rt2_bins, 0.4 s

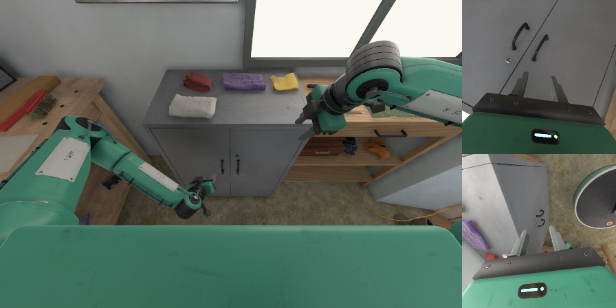R 453 -213 1021, 27 15 -95, -96 -6 -28, 45. L 450 103 702, 79 -21 -57, 0 94 -34, 46. Base. Head 0 55. Camera 126 -1 1358, 57 0 -82, 0 -100 0

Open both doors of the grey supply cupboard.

0 128 128 128 128 128 128 151 156 118 78 160 102 82 149 128 128 128 128 128
